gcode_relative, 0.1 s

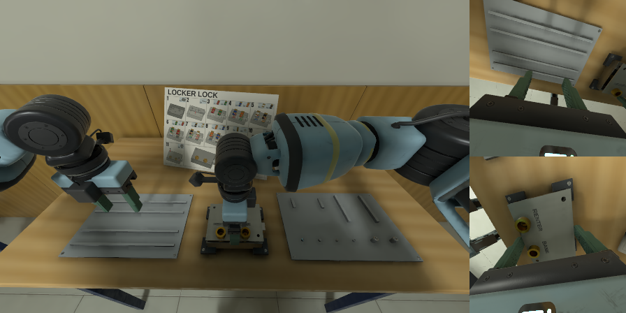R 416 0 59, 1 0 -100, 100 0 1, 100. L 411 261 126, 0 0 -100, 0 -100 0, 60. Base. Head 0 40. Camera 208 0 445, 77 0 -64, 0 -100 0

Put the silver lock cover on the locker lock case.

T1 G91 G1 X-0.4 Y-0.1 Z-2.1 A0.0 B0.0 C0.0 S88.0
